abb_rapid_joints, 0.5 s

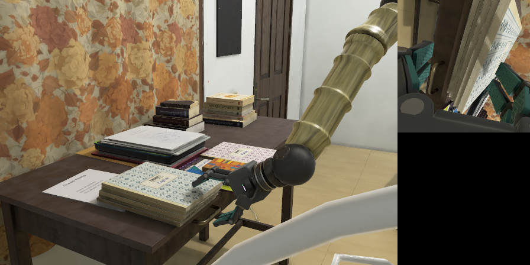R joints 115 1 25 76 70 53 33, 1030 -143 33, 69 -48 -54, 45 -31 84, 92. Torso joints 504. Base. Camera 1115 668 426, -7 -96 -27, -100 8 -1
MoveAbsJ [115.0,1.3,24.5,76.3,70.3,53.2,33.4], vmax, fine, tool0;
g_MoveTo 92.2;
Set_torso [504.3];
Set_base [0.0,0.0,0.0];

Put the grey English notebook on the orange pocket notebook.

MoveAbsJ [113.3,1.3,24.4,73.8,70.4,52.3,32.2], vmax, fine, tool0;
Set_base [-0.3,0.0,0.0];
